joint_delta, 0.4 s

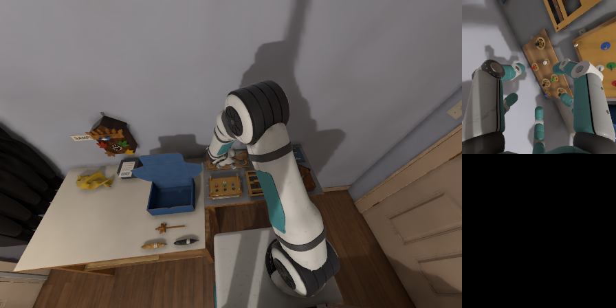R joints -25 36 118 -89 27 13, 603 126 1067, 53 -25 -81, 0 95 -30, 85, tips 0 -51 147, 48 -16 147, 29 41 147, -30 41 147, -48 -15 147. Torso joints 889. Base. Camera 18 180 1829, 62 -7 -78, -11 -99 0

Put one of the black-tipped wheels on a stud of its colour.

R505520462599479416490t500507500i494502500m496495500r504495500l506502500 B500500500
